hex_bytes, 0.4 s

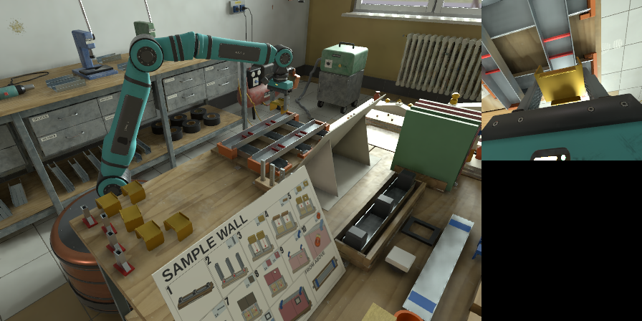R 159 535 1314, -1 100 0, -71 0 70, 66. Base. Camera 664, -2 53 85, 100 4 0

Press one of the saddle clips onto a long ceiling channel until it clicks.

71A8088A48008008007C9800800800
